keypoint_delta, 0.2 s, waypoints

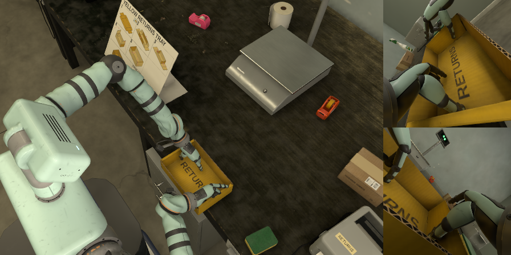R 93 1208 501, 55 82 18, 72 -57 40, 56, tips 16 -8 102, 13 89 104, 6 32 59. L 4 1250 646, 1 100 1, -84 1 55, 53, tips 14 6 103, 12 -83 105, 5 -36 63. Base. Camera 2062, 0 84 55, 100 0 0

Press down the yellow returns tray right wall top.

R499511501504498499498503495t494502500i500500500m500504502 L496513502510499492486499506t487498498i502509502m500500500 B500499501
